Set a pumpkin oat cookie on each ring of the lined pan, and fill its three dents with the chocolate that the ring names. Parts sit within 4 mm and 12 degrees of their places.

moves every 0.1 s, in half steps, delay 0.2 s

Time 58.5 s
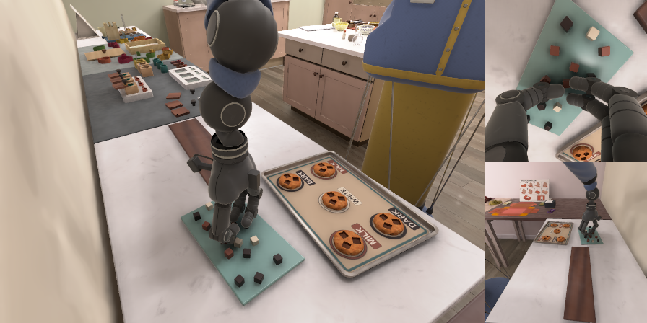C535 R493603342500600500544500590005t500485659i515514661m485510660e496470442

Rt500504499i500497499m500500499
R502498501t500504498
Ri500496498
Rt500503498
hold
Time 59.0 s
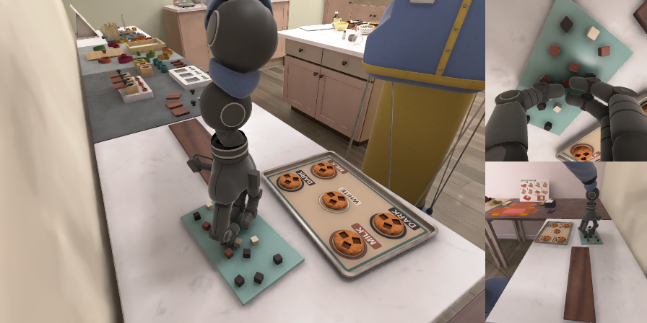C535 R493603342500600500544500590004t500486659i515514660m485509659e496470442

hold
R502488501
R504478502500502500500
R506462500500508500500
R514452497500516500500
R540452493500528500500
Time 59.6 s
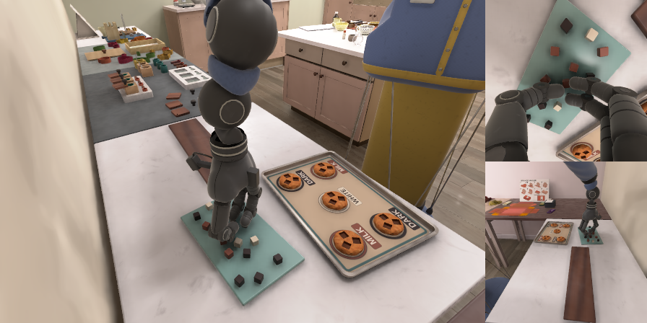C535 R493601342500600500545500589004t500486659i515514660m485509659e496468443

R570464488500536500500
R596480483502540501500e514506477
R610490480502540501500e521510465
R617496479502540501500e522514462
R617498479500540500500e522518462
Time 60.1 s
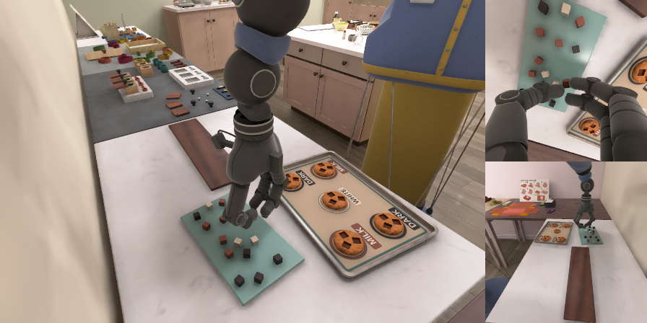C535 R505592340500600499566501575004t500486659i515514660m485509659e497466442

R616500481500540500500
R611502483501540498500
R593508484501540498500
R570518488500538500500
R546528493500532500500
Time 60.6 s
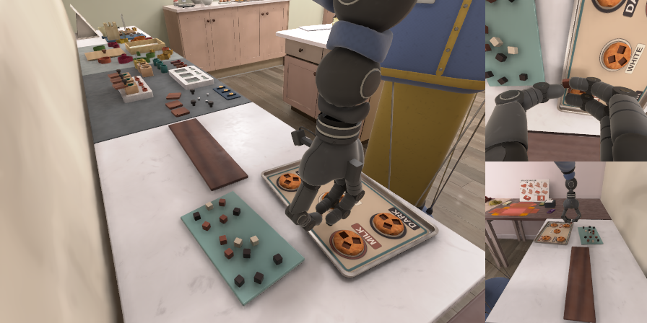C535 R537593335500600500590500544004t500486659i515514660m485509659e504471430

R523526496501526498500
R508516501501516498500
hold
hold
hold
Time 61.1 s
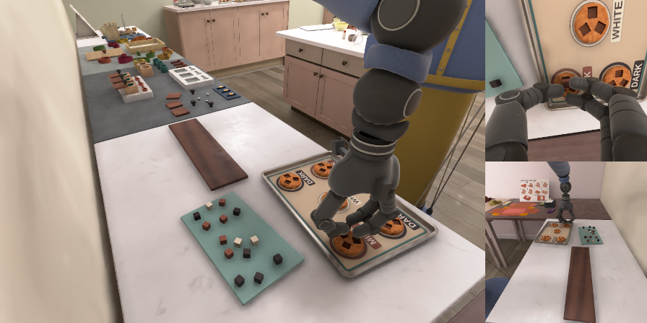C535 R545599333500600500598500522004t500486659i515514660m485509659e505477427

hold
R501500498
R501504498
R501508498500502500500
R502510501
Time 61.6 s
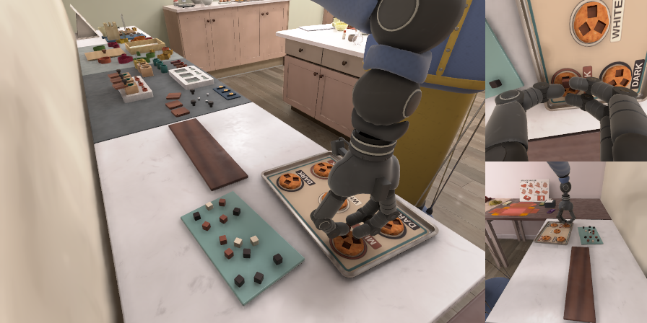C535 R545599333500600500598500522004t500486659i515514660m485509659e505477427

R502510501
R502510501
R502508501
R504506502
hold
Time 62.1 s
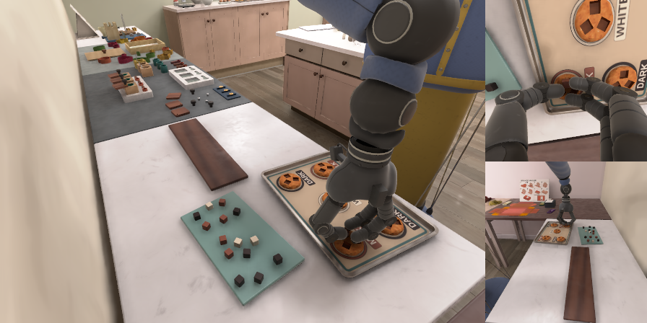C535 R545602333500600500598500521004t500486659i515514660m485509659e505479427

R503500499
R503498499
hold
hold
Rt500502499i500497499
Rt500501500i500499500
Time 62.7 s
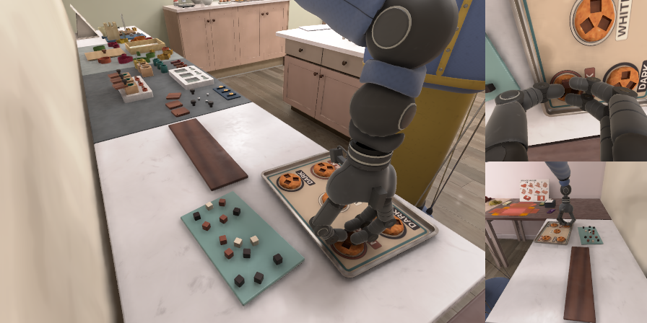C535 R545603333500600500598500521004t500486659i515514660m485509659e505480427

Rt500499500i500501500m500501500
Rt500497500i500503500m500503500
Rt500496500i500504500m500504500
Ri500502500m500506501
hold
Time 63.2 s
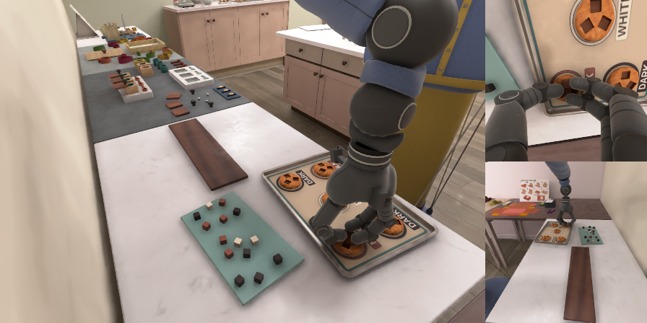C535 R545603333500600500598500521008t500483659i515516661m485511659e505480427

hold
R502494501499502502500m500502500
R502486501499508502500m500501500
R499474502500514500500e501482503
R488464502500520500500e501462507
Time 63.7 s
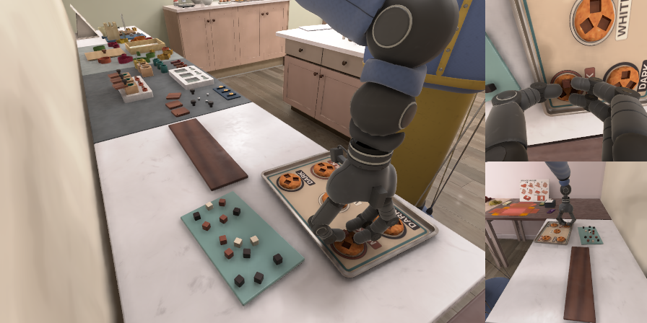C535 R545602333499600500598501519013t500482659i515517661m485516660e505479427

R470462505500524500500e500456511
R444470510500526500500e486474524
R421482513500526500500e476496531
R410492515500526500500
R408496514500526500500
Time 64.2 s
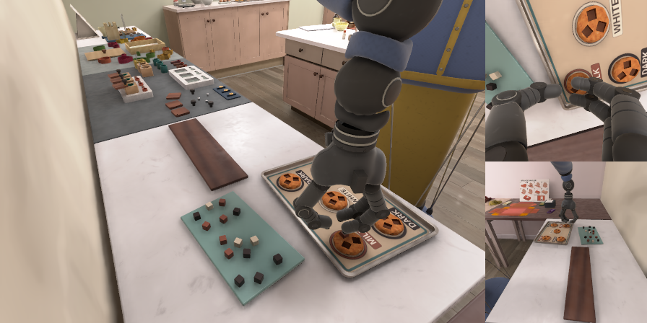C535 R534595335500600499600500498013t500481659i515517661m485516660e502471432

R410496513500526500500
R410496513502526501500
R410496513502526501500e485508520
R410498513499528502500
R410496513499526502500
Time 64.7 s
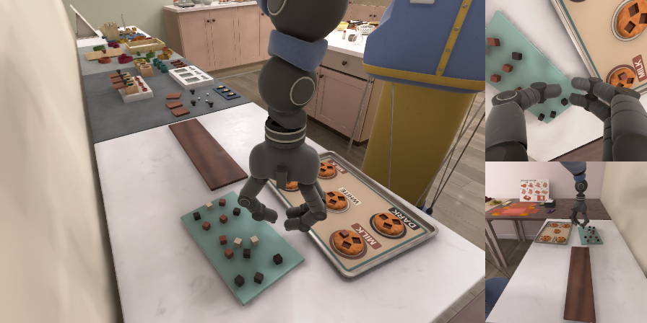C535 R509594338501600500597500474013t500481659i515517661m485516660e496473440

R410498515499526502500
R408498514499526502500
R414500514500526500500
R424504512502526501500
R438510509501526503500e500518496
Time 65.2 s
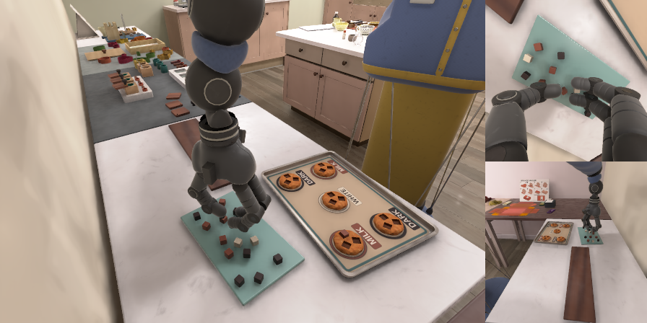C535 R485595341501600500588499452013t500481659i515517661m485516660e492477446

R461516506499522502500
R481514503499514502500
R495508502
R502500501499502502500
hold
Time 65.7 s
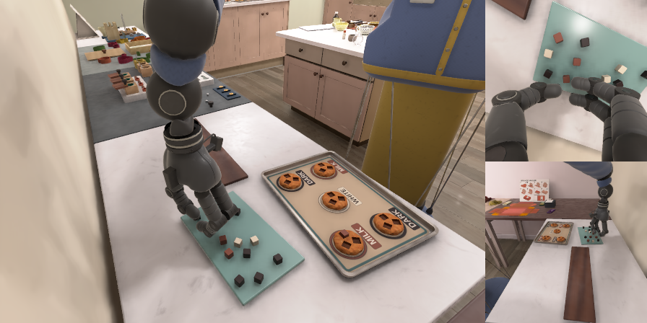C535 R475598342500600500579500439013t500481659i515517661m485516660e491480446

hold
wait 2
R504496500
R505496498
hold
hold
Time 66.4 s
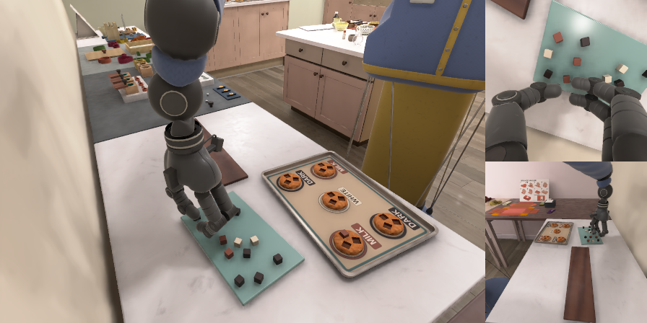C535 R475598342500600499579500438013t500481659i515517661m485516660e491480446

hold
R500508504
R500518504
R500520504
R502512501
R502508501
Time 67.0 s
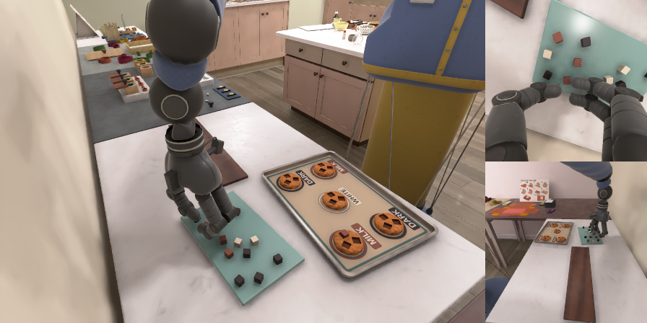C535 R475601343500600500579500438013t500481659i515517661m485516660e491482446

R504504502
hold
R502498501
Rt500505499i500495499m500496500
Ri500494499m500495500
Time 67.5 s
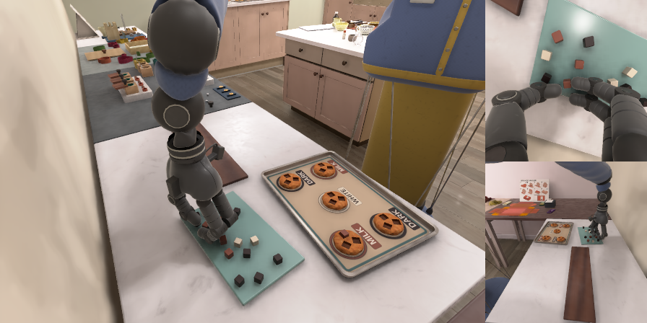C535 R475603343500600500579500438013t500481659i515517661m485516660e490483446

Rt500505500
Rt500499500i500499500m500495500
Rm500495500
Rt500500499m500501500
Rt500503499i500498499m500500499
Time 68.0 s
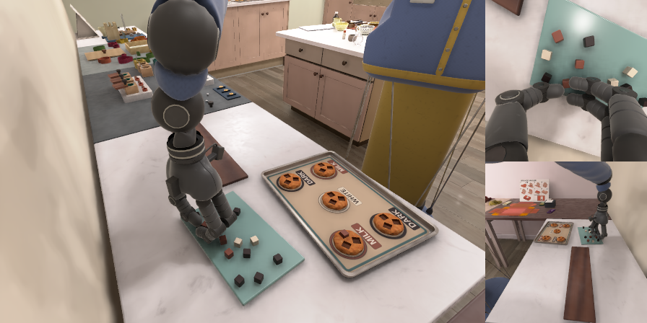C535 R475603343500600500579500438005t500485659i515513660m485510660e491483446

Rt500504499i500497499m500500499
hold
Ri500496498
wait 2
R504488500
R504476500
R506460500500496500500
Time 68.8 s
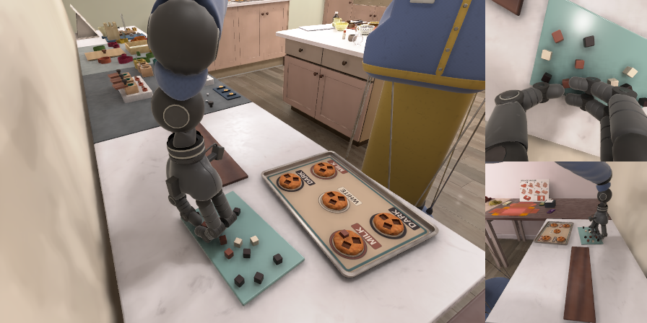C535 R475603343500600500579500438004t500485659i515514661m485509659e491483446

R513452499500494500500
R540454493500492500500
R570464488502488501500e513478484
R594478482502488501500e518480477
R606488479500488500500
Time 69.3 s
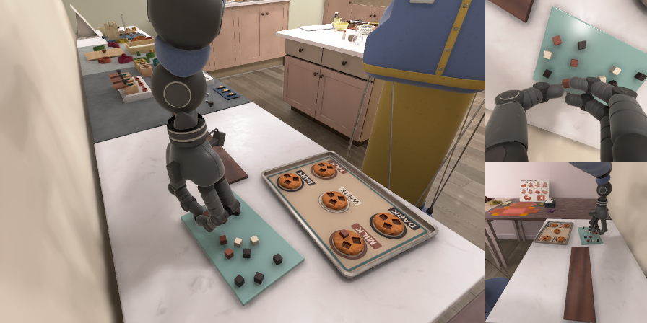C535 R478595342500600499581500441004t500485659i515514661m485509659e491478447

R612498479501488498500
R611496478501488498500
R612498481500488500500e527488459
R612498481500488500500e535470456
R612496479500488500500e538474455
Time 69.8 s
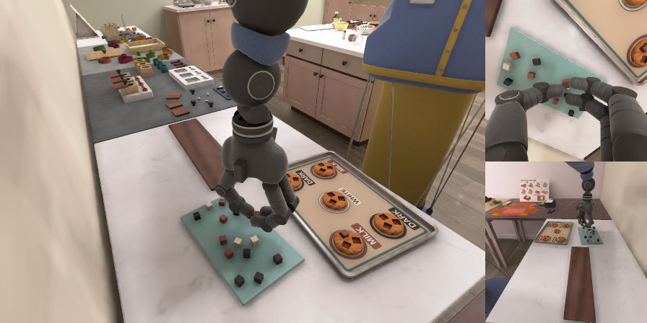C535 R508592337500600500587500452004t500485659i515514661m485509659e496473439

R610498480501488498500
R610498480501486498500
R608500479501486498500
R594510482500488500500
R572520488500490500500e528514464
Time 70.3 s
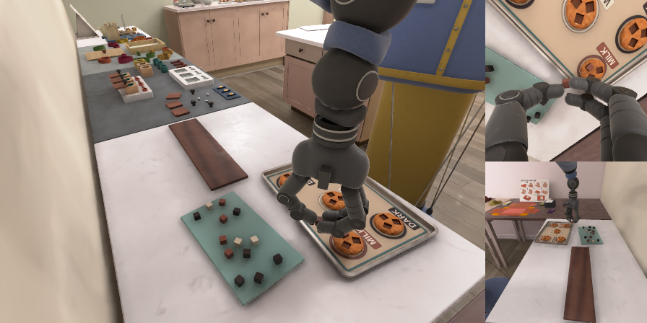C535 R536592332499600500593500462004t500485659i515514661m485509659e506470428

R544526492498490499500
R520524498498492499500
R506516500
R503504499500498500500
R503496499
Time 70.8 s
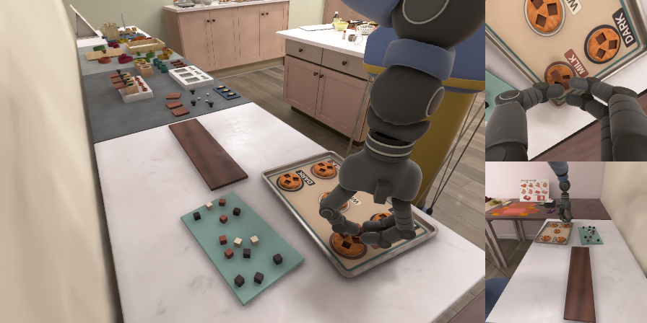C535 R549598330499600500595500470004t500485659i515514661m485509659e510473423

hold
hold
R502498501
hold
R501500503
hold
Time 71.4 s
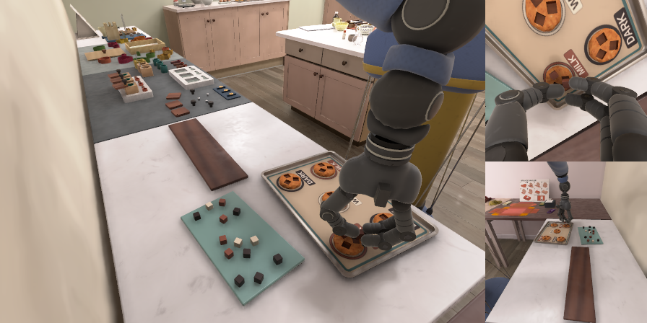C535 R549598329499600500596500471004t500485659i515514661m485509659e510473423

R502498501
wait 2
R502500501
R502504501500502500500
R500508500
R502510501500502500500
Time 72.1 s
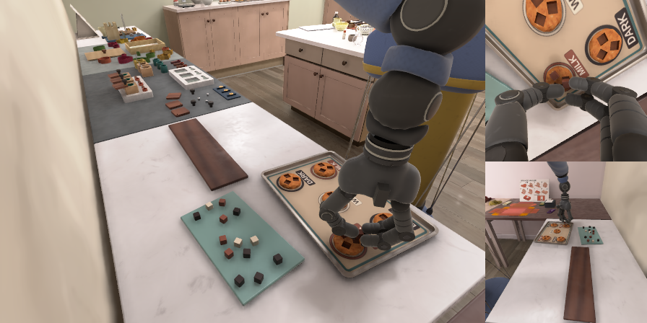C535 R549599330499600500596500471004t500485659i515514661m485509659e510473423

R502510501
R504510502
R503508499
R503506499
hold
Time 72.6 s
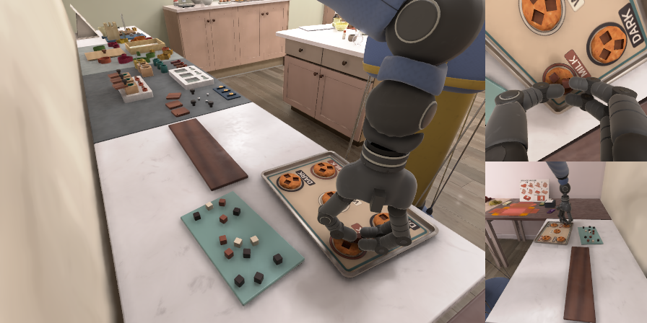C535 R549602330500600500595500469004t500485659i515514661m485509659e510476423

hold
hold
R504498502
Ri500497499
Rt500501500i500499500
Rt500499500i500501500m500501500
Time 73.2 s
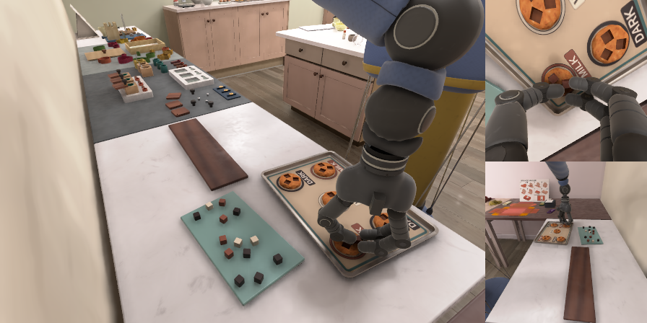C535 R549603330500600500595500469004t500485659i515514661m485509659e510476423

Rt500497500i500502500m500502500
Rt500496500i500504500m500504500
Ri500503500m500506501
Rt500499500
Ri500500499
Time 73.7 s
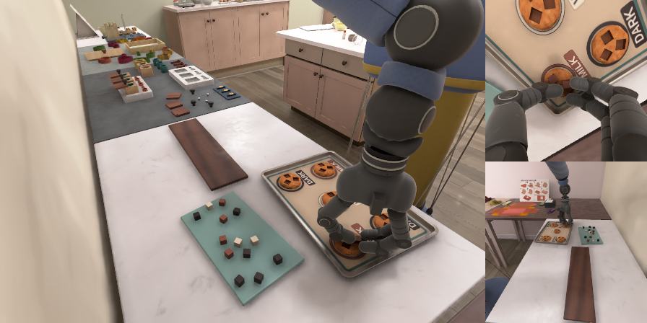C535 R549603330500600500595500469009t500482659i515516661m485512659e510476423

R502496501500502500500
R502488501500506500500m500501500
R500478500500510500500
R492468499500514500500
R479462498500518500500
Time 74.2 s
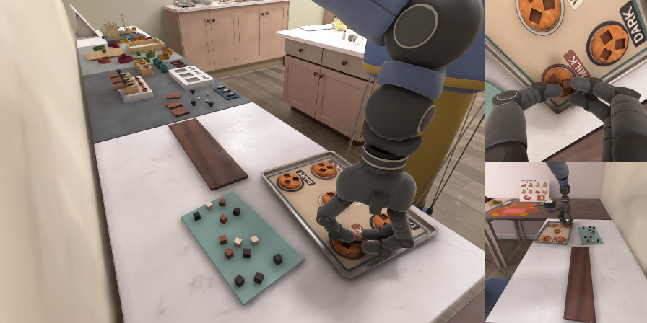C535 R549602330500600500594500467012t500482659i515517660m485516660e509475423

R453468498500522500500
R430478497500524500500e487494516
R411488496500524500500
R409494495500522500500
R406498496502522501500
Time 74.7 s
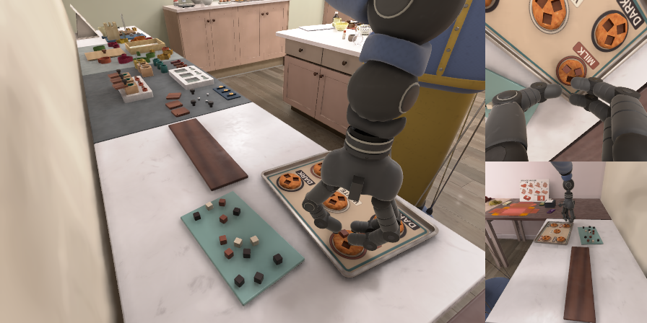C535 R537595329500600500587500450012t500482659i515517660m485516660e506473428

R404498497502522501500
R405496495499522502500
R406498496499522502500
R406498496499522502500e497512501
R406498496499524502500
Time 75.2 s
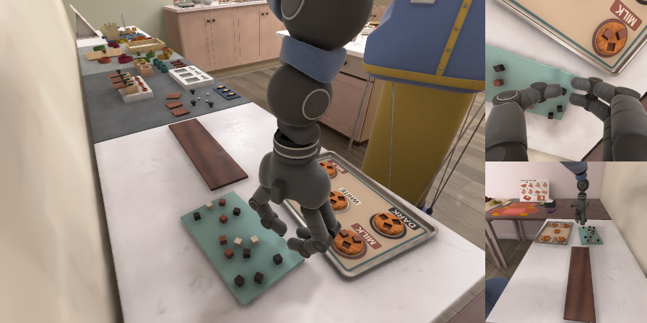C535 R512594327500600500575500434012t500482659i515517660m485516660e502476431

R415500496499524502500
R429508499499522502500
R451514497499518502500
R474518500499516502500
R494512500
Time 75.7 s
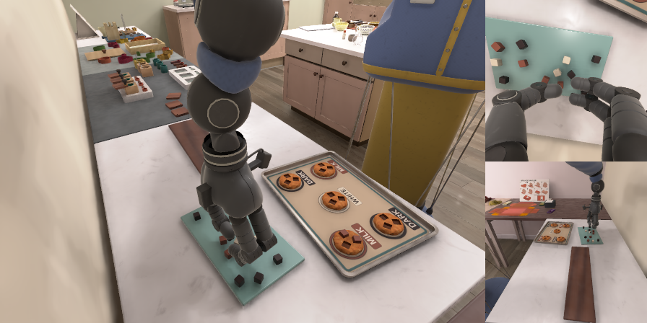C535 R489596326501600500560499420012t500482659i515517660m485516660e501480431

R500502500
R502496501
hold
R502498501
R503506499
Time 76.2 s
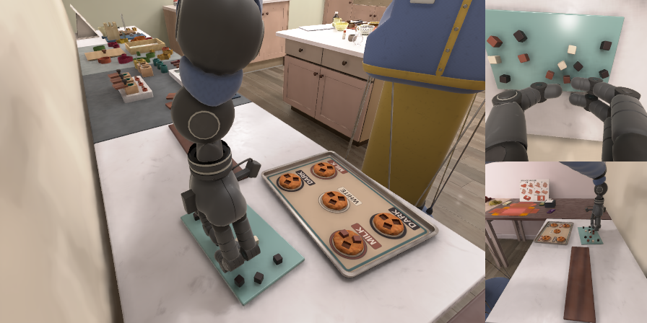C535 R487598326500600500556500417012t500482659i515517660m485516660e501482431

R503516499
R502518501
R502516501
R504510502
R504506502
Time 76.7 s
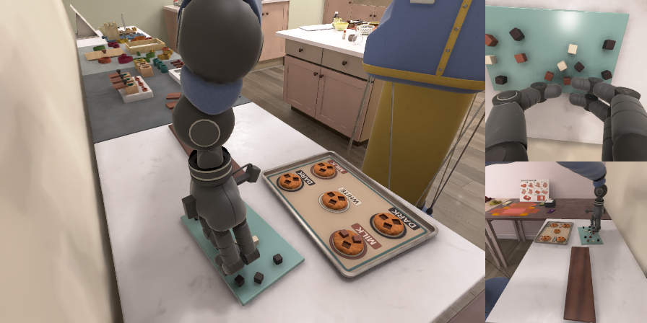C535 R487602326500600500556500417012t500482659i515517660m485516660e501484430

hold
Rt500504500i500497500m500497500
Rt500505500i500495500m500495500
Rt500505500i500495500m500495500
Rt500504500i500495500m500495500
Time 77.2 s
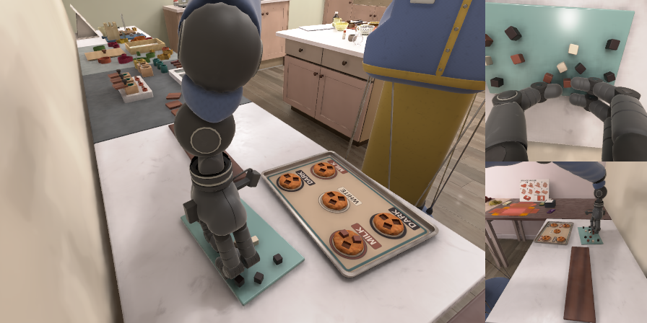C535 R487603326500600499556500417009t500484659i515515660m485515660e501485430

Rt500499499i500500499m500495500
Rt500501499i500498499m500500499
Rt500503498i500497498m500500499
Rt500504498m500500499
Ri500496499
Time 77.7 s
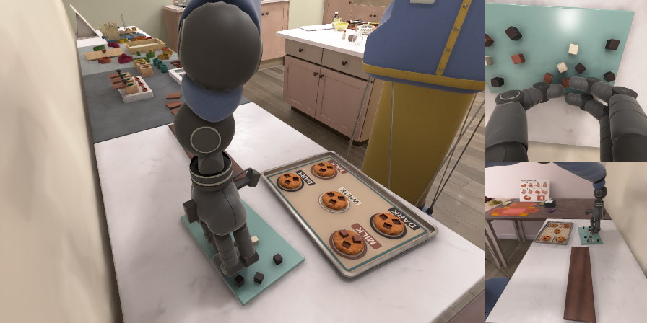C535 R487603326500600500556500417004t500485659i515514660m485509660e501485430

hold
Ri500496498
hold
hold
R504488502
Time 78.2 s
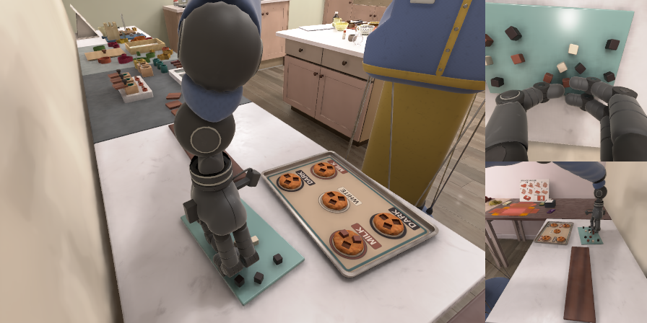C535 R487603326500600499556500417003t500486659i515514661m485509659e501485430

R504478502
R506462500500498500500
R515454500500496500500e510472491
R541454500500494500500e509468495
R569462500502494501500e504480500
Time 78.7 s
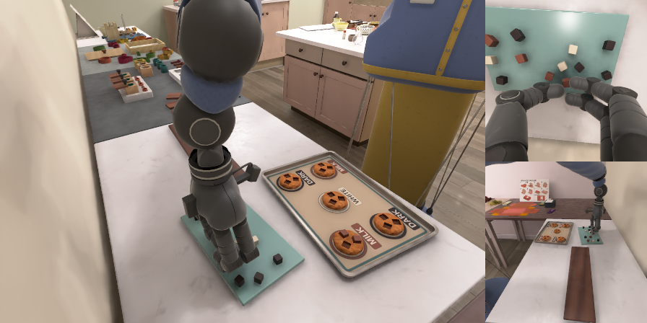C535 R487598326500600499557499418003t500486659i515514661m485509659e501480431

R588478502502494501500e503494497
R592490501500494500500e507492492
R592498501500494500500e517476485
R592496503501494498500e520472482
R594496502501494498500
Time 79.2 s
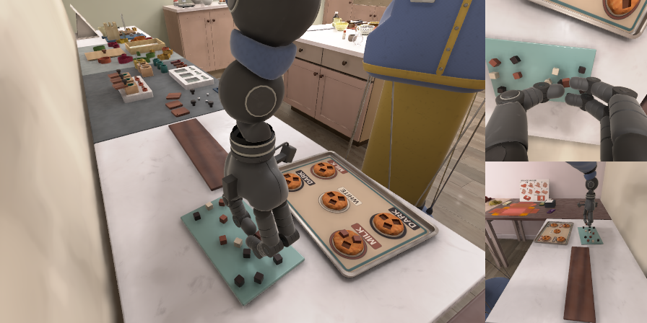C535 R506592327499600499561500421003t500486659i515514661m485509659e503474431

R594498502500494500500
R594500502500494500500
R590500502501494498500
R582508501501494498500
R571518501501494498500
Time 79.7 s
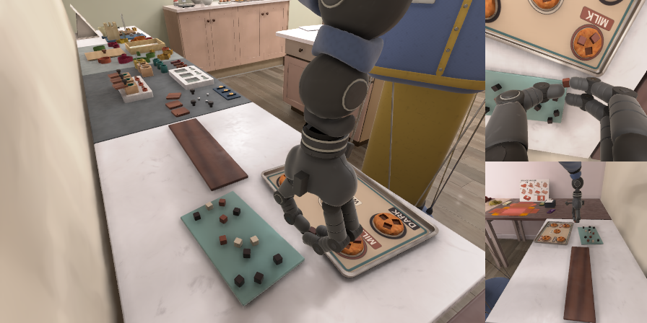C535 R530593327499600499565500424003t500486659i515514661m485509659e506471427

R548524500500494500500
R522524500500496500500e507516488
R506516500
hold
hold
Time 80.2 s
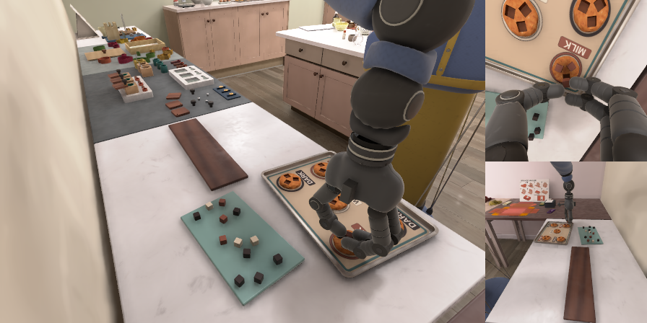C535 R542598327500600500568500427003t500486659i515514661m485509659e509474424

hold
R502500501
R504504502500502500500
R503508503
R502510501500502500500
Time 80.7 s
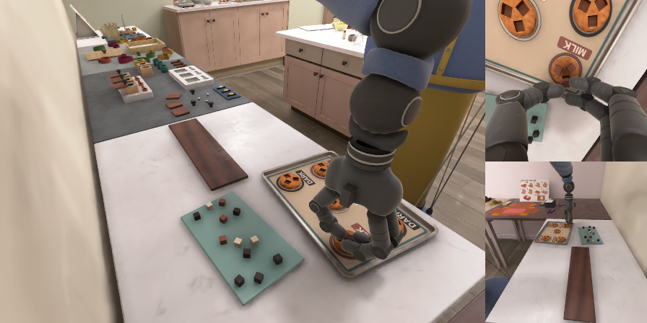C535 R542599328500600500568500427003t500486659i515514661m485509659e509474424

R502510501
R502508501
R504506502
R503504499
R503504499
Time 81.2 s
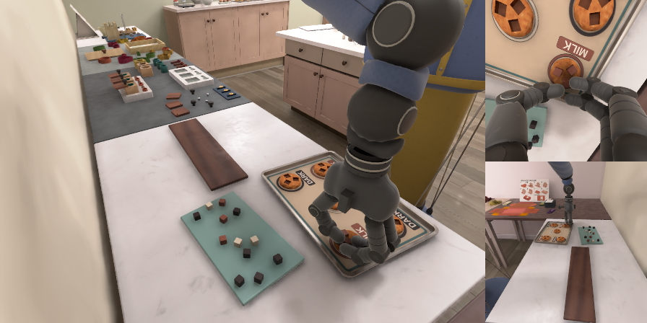C535 R542602328500600500567500426003t500486659i515514661m485509659e508477424

hold
hold
hold
Rt500502499i500497499
Rt500501500i500499500
Rt500499500i500501500m500501500
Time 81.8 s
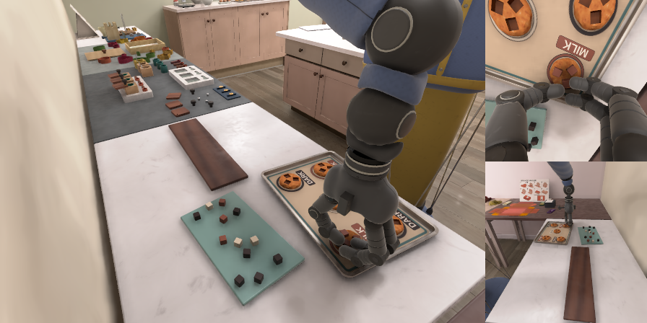C535 R542603328500600500567500426003t500486659i515514661m485509659e508478424

Rt500497500i500503500m500503500
Rt500495500i500504500m500505500
Rt500497500i500502500m500506501
hold
Rt500500499i500499499
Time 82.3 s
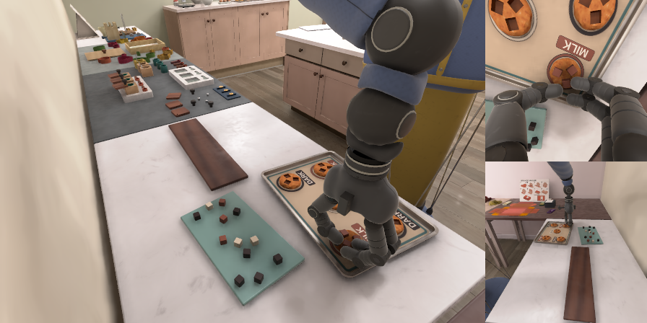C535 R542603328500600500567500426011t500482659i515517661m485513659e508478424

R504494502500502500500
R504484502500506500500m500501500
R497474501500512500500
R487464501500516500500
R470462505500520500500
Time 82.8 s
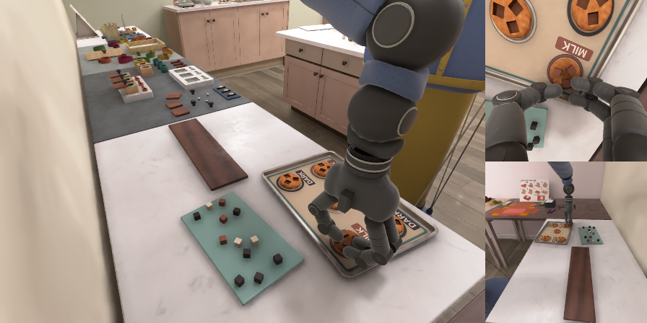C535 R542600328500600500564500423012t500482658i515517660m485516660e508477424

R443470507500522500500e485488520
R422482511502524501500
R413490512502522501500
R413496512500522500500
R415498513499522502500
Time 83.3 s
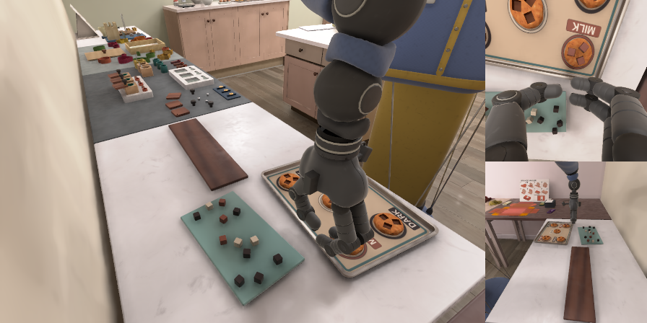C535 R529594329500600500550500413012t500482658i515517660m485516660e504474429

R415498513499522502500
R414496510499522502500e488508514
R414498510500522500500e488510514
R413496512500524500500e488514513
R417500513499524502500e490518509
